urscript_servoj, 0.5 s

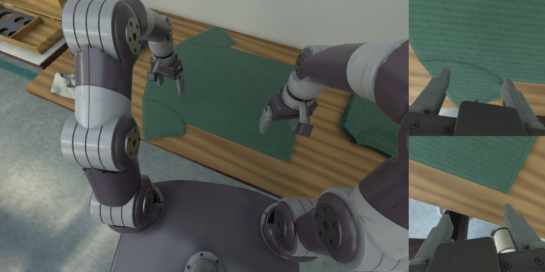R joints -7 -4 6 127 0 51 -8, 321 -157 199, 0 0 -100, 26 -97 0, 80. L joints 2 25 17 88 0 50 -23, 491 203 123, 1 0 -100, -36 -93 0, 80. Torso joints 628. Base. Head 8 62. Camera 6 9 684, 46 7 -88, 14 -99 0
servoj([-0.1158, -0.0706, 0.1096, 2.2136, 0.0058, 0.8874, -0.1477]) # right
rq_move(38) # right
servoj([0.0338, 0.4285, 0.2928, 1.5369, 0.0032, 0.8737, -0.4012]) # left
rq_move(38) # left
set_torso([0.628])
set_base([0.000, 0.000, 0.0000])
set_head([0.1407, 1.0822])

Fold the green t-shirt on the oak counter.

servoj([-0.0212, -0.0336, 0.1642, 2.2431, -0.0010, 0.7716, -0.4435]) # right
rq_move(65) # right
servoj([0.0965, 0.2851, 0.3548, 1.7124, -0.0005, 0.7791, -0.7566]) # left
rq_move(65) # left
